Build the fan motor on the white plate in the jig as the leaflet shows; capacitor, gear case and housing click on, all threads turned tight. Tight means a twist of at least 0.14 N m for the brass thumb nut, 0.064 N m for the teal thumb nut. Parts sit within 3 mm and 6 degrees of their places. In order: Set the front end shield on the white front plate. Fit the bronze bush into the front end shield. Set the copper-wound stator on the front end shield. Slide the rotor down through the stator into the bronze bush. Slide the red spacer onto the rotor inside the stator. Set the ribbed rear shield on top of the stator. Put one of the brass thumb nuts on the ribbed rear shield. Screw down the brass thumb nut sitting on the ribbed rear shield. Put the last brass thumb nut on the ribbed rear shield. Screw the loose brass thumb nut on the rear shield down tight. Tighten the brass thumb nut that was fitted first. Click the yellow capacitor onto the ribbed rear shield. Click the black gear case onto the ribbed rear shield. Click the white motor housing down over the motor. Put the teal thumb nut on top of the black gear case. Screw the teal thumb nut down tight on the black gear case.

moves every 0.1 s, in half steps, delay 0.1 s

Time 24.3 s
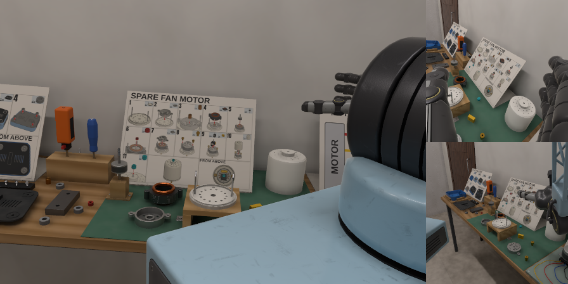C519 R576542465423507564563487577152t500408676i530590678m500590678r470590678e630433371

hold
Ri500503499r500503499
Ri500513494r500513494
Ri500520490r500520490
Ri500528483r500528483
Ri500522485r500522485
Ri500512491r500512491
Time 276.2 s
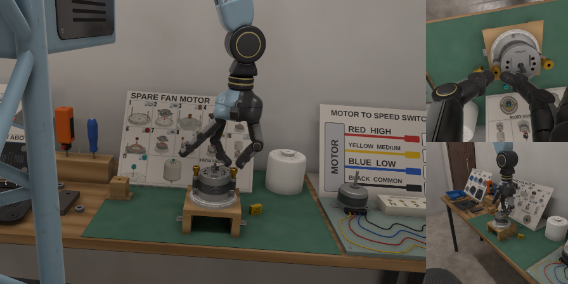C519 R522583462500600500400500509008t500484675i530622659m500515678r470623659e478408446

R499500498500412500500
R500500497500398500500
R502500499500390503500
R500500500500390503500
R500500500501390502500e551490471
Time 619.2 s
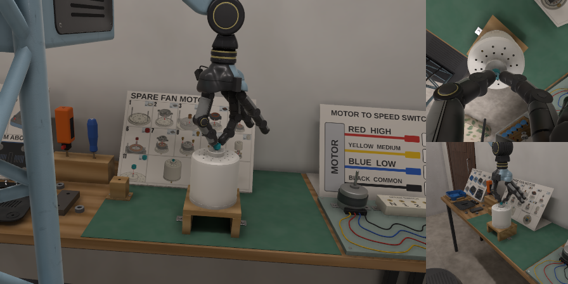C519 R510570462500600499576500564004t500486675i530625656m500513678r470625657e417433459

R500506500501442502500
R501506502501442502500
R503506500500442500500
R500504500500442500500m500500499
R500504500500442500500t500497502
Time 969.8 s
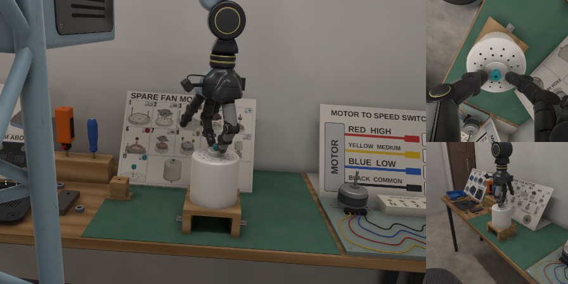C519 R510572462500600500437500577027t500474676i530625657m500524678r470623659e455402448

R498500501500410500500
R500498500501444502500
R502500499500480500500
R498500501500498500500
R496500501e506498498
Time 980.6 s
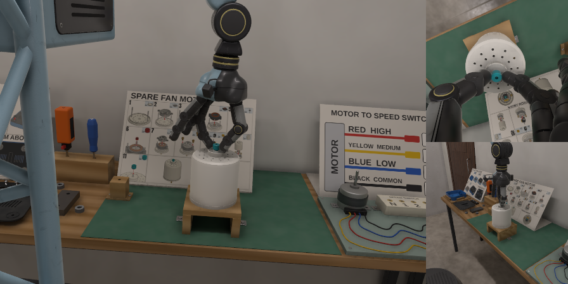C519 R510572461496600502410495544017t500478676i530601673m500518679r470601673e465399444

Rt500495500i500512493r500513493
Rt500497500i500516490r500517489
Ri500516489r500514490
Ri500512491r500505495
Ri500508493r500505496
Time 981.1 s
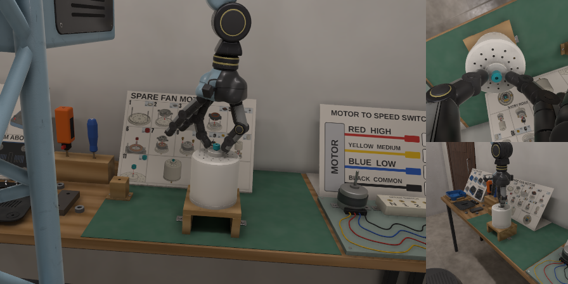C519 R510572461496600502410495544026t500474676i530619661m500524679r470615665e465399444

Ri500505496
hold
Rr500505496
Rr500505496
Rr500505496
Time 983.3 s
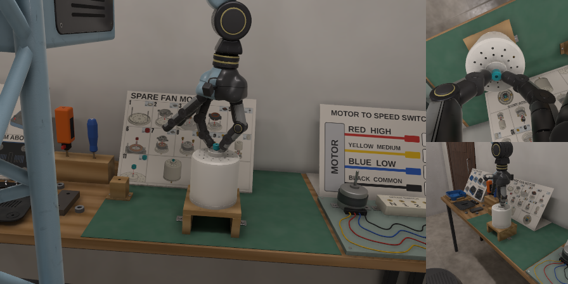C519 R510571462496600502410495544015t500479676i530624657m500517679r470625657e465399444

Ri500497503r500496504
Rt500505499i500496504r500494505
Rt500504499i500496504r500492506
Rm500496498r500494505
Ri500498502r500495504
hold
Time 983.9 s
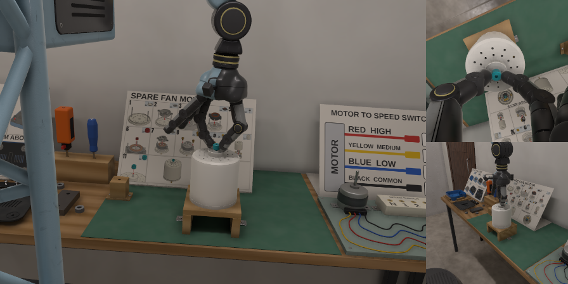C519 R510571462496600502410495544013t500480676i530619662m500516678r470616664e465399444

hold
Rt500506498i500498501m500494498r500496502
Ri500497502m500493498r500494504
R500500500i500497502m500493497r500493505
Ri500499501r500492505
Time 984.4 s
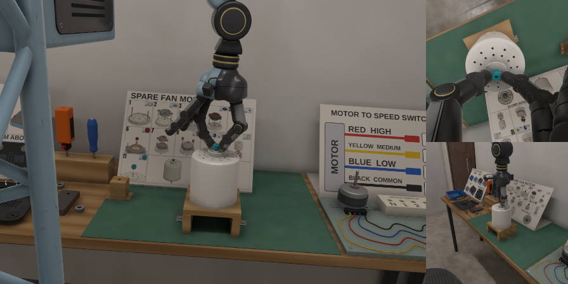C519 R510571462496600502410495544013t500480676i530612667m500516678r470610668e465399444

hold
hold
Ri500500499r500497502
hold
hold
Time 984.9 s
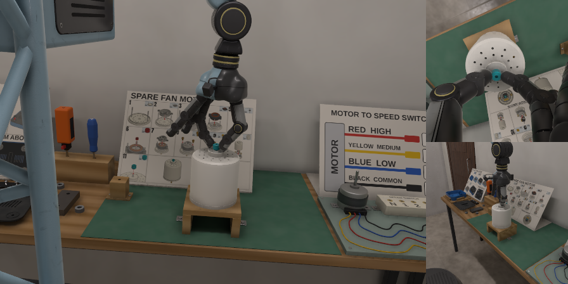C519 R510571462496600502410495544013t500480676i530610668m500516678r470602673e465399444

Rt500508497i500493504m500490496r500498501
R500500500t500509497i500492505m500489496r500498501
Ri500492505r500498501
Ri500492504r500497501
R500500500
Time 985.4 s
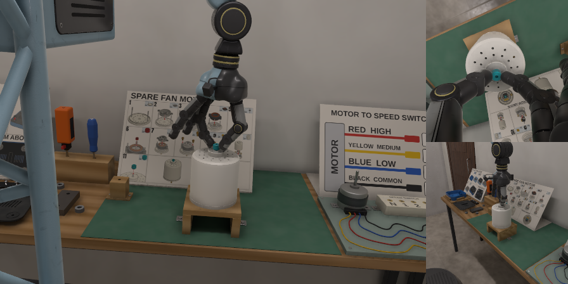C519 R510571462496600502410495544012t500481676i530602673m500516678r470600674e465399444

Ri500495502r500497501
Ri500496502r500497501
hold
hold
R500502500t500510496m500485494
Rt500511496
R500502500m500484494
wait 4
R500504500t500513495m500481492
Rm500480492
hold
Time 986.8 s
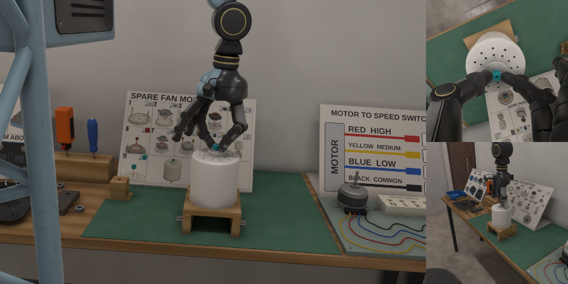C519 R510572462496600502410495544011t500481676i530595676m500516678r470595676e465399444

hold
hold
hold
hold
Rt500515494m500477490
R500504500t500516493m500476489
hold
hold
hold
R500504500
hold
hold
Rt500518493m500472487
R500506500t500518492m500471486
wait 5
R500506500500514500500
R500506500499524498500
R500504500499520498500
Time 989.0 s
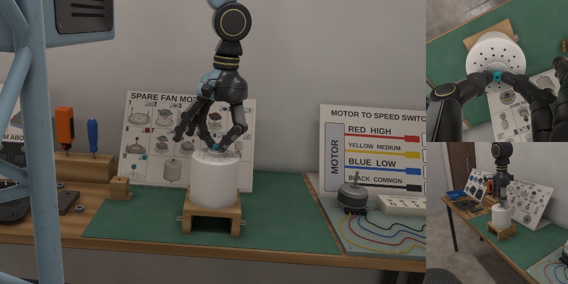C519 R510572462496600502414496551011t500482675i530595676m500516678r470595676e464400445

hold
hold
hold
hold
R502506499500514500500
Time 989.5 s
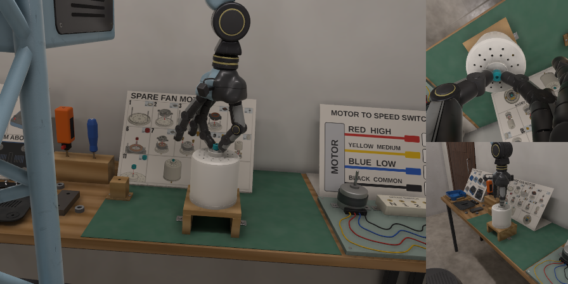C519 R510572462497600502416496555011t500482675i530595676m500516677r470595676e463400445

R502506499500524500500
R502506499500520500500
hold
hold
hold
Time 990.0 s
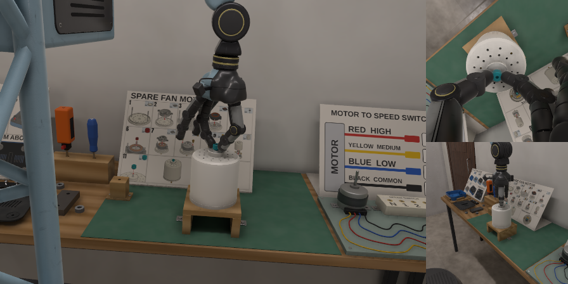C519 R511572462497600503423496564011t500482675i530595676m500516678r470595676e462400446

hold
R500506500500506500500
R500506500500510500500
R499506498500512500500
R499506498500512500500e501504502
hold
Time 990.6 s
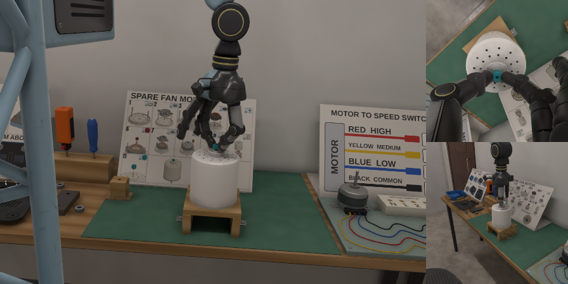C519 R510572462497600503428496569011t500482675i530595676m500516678r470595676e462400446

hold
R502506499498502501500
hold
hold
R500506500500504500500
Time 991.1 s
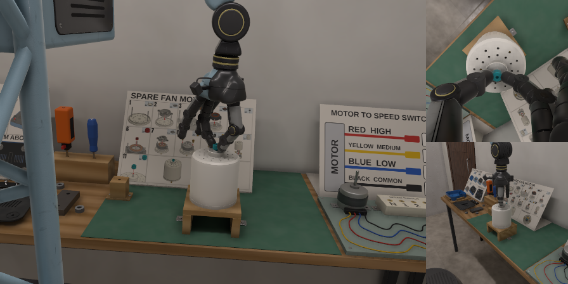C519 R510572462497600503429496570011t500482675i530595676m500516678r470595676e461401446

R500506500500508500500
R500506497500510500500
R500506497500508500500
hold
hold
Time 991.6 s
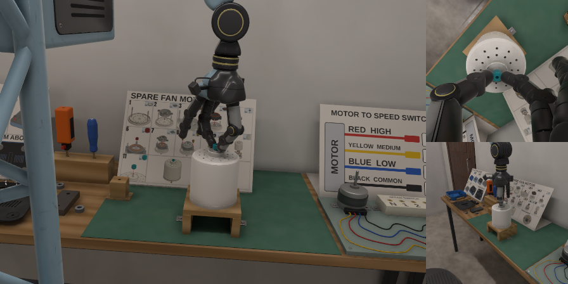C519 R510572462497600504433495574011t500482675i530595676m500516678r470595676e461401446

R500506500499502498500
hold
hold
R502506499500504500500
R502506499500508500500
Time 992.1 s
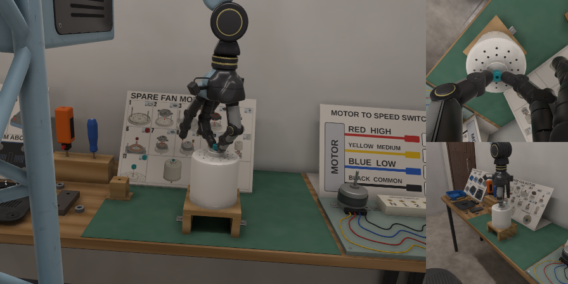C519 R510572462498600503434496575011t500482675i530595676m500516677r470595676e460401447

R502506499500508500500
R502506499498508501500
hold
R500506500500502500500
hold
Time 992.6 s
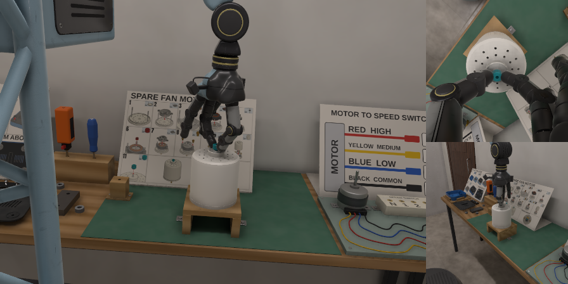C519 R510572462497600503438496578011t500482675i530595676m500516677r470595676e460401447

hold
hold
R500506497500504500500
R500506497500508500500
R500506500500508500500
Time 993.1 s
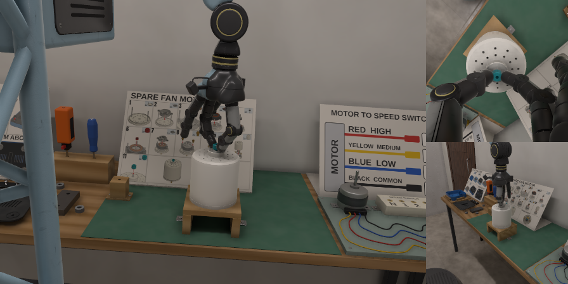C519 R510572462498600504439496579011t500482675i530595676m500516678r470595676e460401447

R500506500500508500500
hold
hold
hold
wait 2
R499506498498490501500e510502500
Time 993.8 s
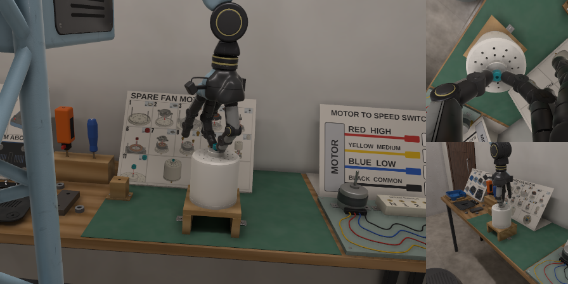C519 R510572462498600504442495581011t500482675i530595676m500516678r470595676e459401447

R499506498498482501500
R500506500500486500500
hold
hold
hold
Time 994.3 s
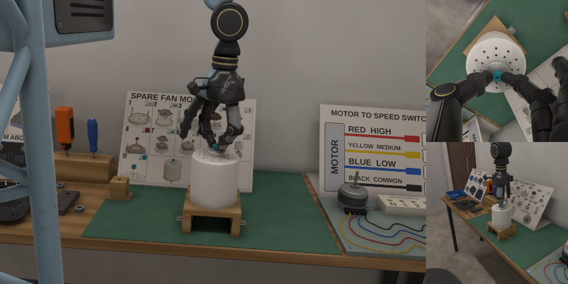C519 R510572462497600503435496576011t500482675i530595676m500516678r470595676e461400446

hold
R500504497t500516494m500472487
hold
Rt500515494m500474488
hold
hold
Rt500514495m500475489
Rm500476489
hold
hold
Rt500513495m500478490
R500504497t500512496m500479491
Rm500480491
Rt500511496
Rm500481492
hold
hold
R500502497t500510496m500483493
Rt500509497m500484494
R500502497t500508497m500485494
Rm500486494
Rm500486495
hold
Rt500507498m500487495
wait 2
R502502499t500506498m500489496
R502500499m500490496
Rt500505499m500491497
Ri500502499r500502499
Rt500504499i500503498m500492497r500503499
Ri500504498r500505498
Ri500505498m500492497r500505498
Ri500505498r500504498
Rr500503498
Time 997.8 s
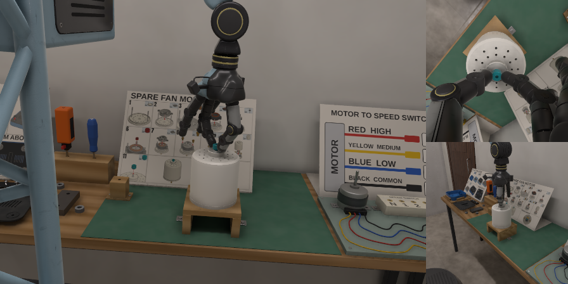C519 R510572462497600503435496576013t500481676i530602673m500517678r470601673e461400446

Ri500502498m500493497r500503498
Rt500503499i500501499m500494498r500502499
Rt500501500m500498500r500500501
Rt500499500i500499501m500500501r500498501
Rm500501500
Rt500498500
Rm500501499
Rt500497500m500503500
Rt500494500i500508496m500506500r500508496
Ri500515490r500514491
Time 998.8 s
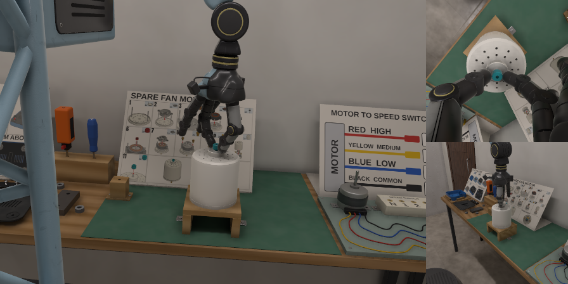C519 R511572462497600503435496576019t500478676i530602673m500520678r470601673e461400446

Ri500515490m500503500r500516489
Rt500499500i500512491r500515489
Ri500510492
Rr500507495
Ri500504496
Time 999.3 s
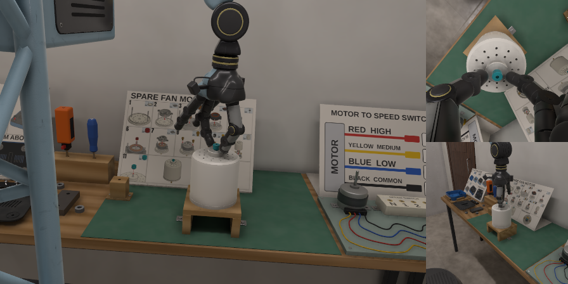C519 R511572462497600503435496576028t500473676i530621660m500524678r470622659e461400446

Ri500502498r500502498
hold
Ri500501499
hold
hold
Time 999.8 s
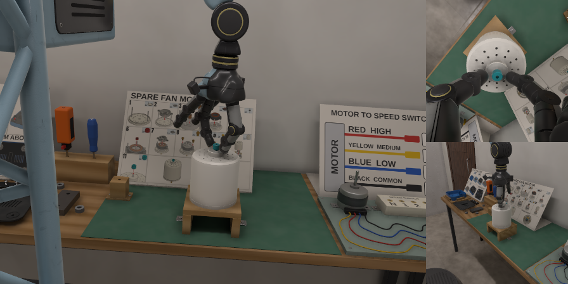C519 R511572462497600503435496576028t500473676i530624657m500524678r470625657e461400446

R499488498t500498500m500502500
R498476497t500494500m500506500
R496464495t500491500m500509500
R495458494497500500500t500489500m500511500
R493454490t500488499m500511499
R489452486t500488499m500512499
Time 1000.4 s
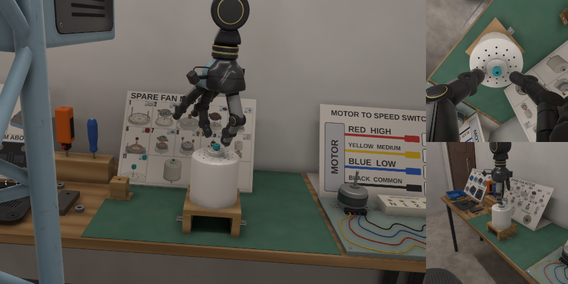C519 R510564460498600503435496576047t500464677i530624657m500534678r470625657e455394443

R489450479499500498500t500490500m500510500
R489450476498498497500t500493500
R485452474e468460472
R482454473496500498500m500501500e470462470
R484460472
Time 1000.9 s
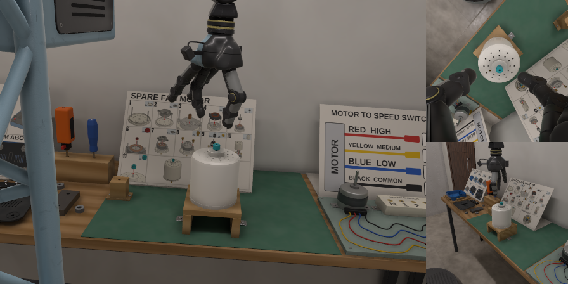C519 R506551454499600502434498575069t500453676i530624657m500545678r470625657e448383435

R484466472
R486472475
R487480477497500500500
R489494483
R491506489
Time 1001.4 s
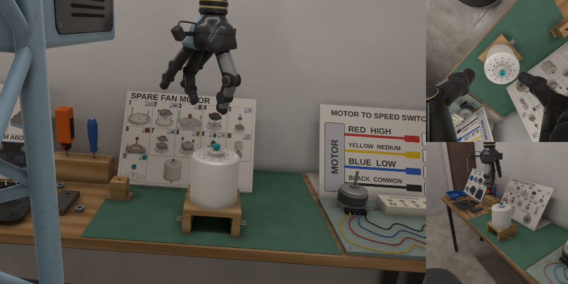C519 R502543448500600500434500575070t500452676i530624657m500546678r470625657e443377430

R496508495
R500502497
hold
hold
hold
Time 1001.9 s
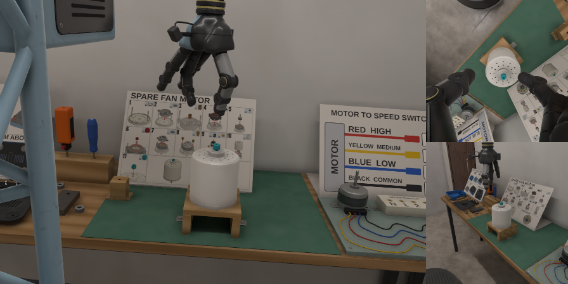C519 R502544447500600500434500575070t500452676i530624657m500546678r470625657e443377430

hold
hold
hold
hold
hold
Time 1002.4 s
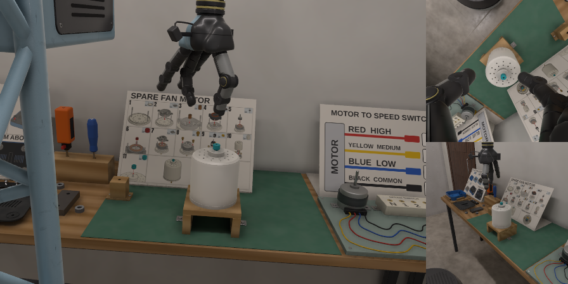C519 R502544447500600500434500575070t500452676i530624657m500546678r470625657e443377430

hold
hold
hold
hold
hold
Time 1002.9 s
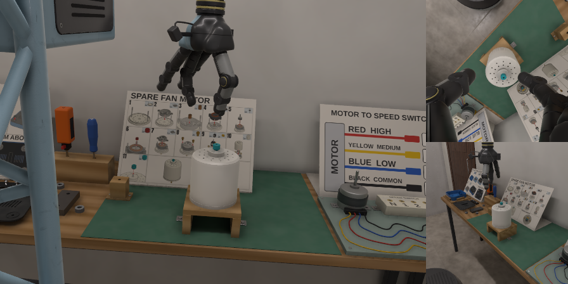C519 R502544447500600500434500575070t500452676i530624657m500546678r470625657e443377430

done
